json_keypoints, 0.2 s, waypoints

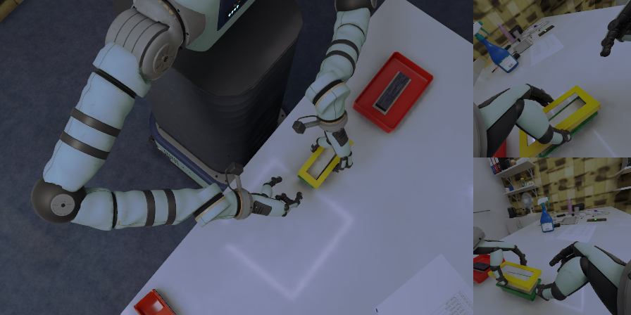R 380 -204 119, -1 82 -58, 100 2 0, 27, tips 13 12 104, 13 66 106, 6 37 62. L 398 -79 70, -15 -22 -96, -99 0 15, 53, tips 13 -7 104, 18 -73 105, 3 -73 105. Base. Camera 460 -493 1243, -18 23 -96, 77 64 1
{"right": {"points": [380.9, -301.9, 187.7, 356.1, -204.1, 118.6, 403.0, -203.4, 118.7], "thumb": [13.1, 11.9, 104.2], "index": [12.6, 66.3, 105.6], "middle": [5.6, 36.6, 62.1]}, "left": {"points": [415.5, -52.0, 185.3, 361.9, -79.1, 75.2, 434.4, -78.8, 64.2], "thumb": [12.9, -6.9, 104.3], "index": [17.5, -72.8, 105.4], "middle": [3.0, -73.0, 105.3]}, "base": [0.0, 0.0, 0.000]}

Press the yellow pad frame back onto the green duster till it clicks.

{"right": {"points": [381.0, -301.9, 187.7, 356.3, -204.2, 118.6, 403.2, -203.5, 118.7], "thumb": [13.1, 11.5, 104.2], "index": [12.7, 67.2, 105.5], "middle": [5.6, 36.6, 62.2]}, "left": {"points": [416.0, -52.6, 176.5, 369.0, -80.4, 65.8, 426.4, -80.0, 56.6], "thumb": [13.0, -19.8, 103.4], "index": [17.4, -64.7, 105.3], "middle": [3.1, -67.3, 104.4]}, "base": [0.1, 0.1, 0.000]}
